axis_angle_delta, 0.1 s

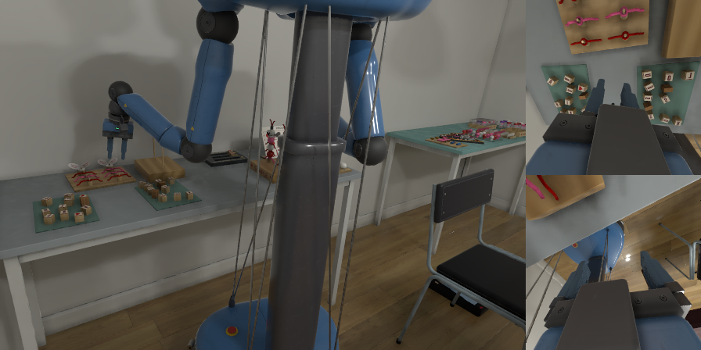R 219 -215 93, 0 0 -100, 0 -100 0, 94. L 345 515 142, 13 14 -98, 0 -99 -14, 32. Base. Camera -913 436 512, 88 -33 -34, -34 -94 6

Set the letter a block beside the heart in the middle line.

right position: 0.0 -0.1 0.0; rotation: 0.95 0.28 0.12 0.1
left position: 0.0 -0.1 0.0; rotation: 0.93 0.37 0.00 0.1
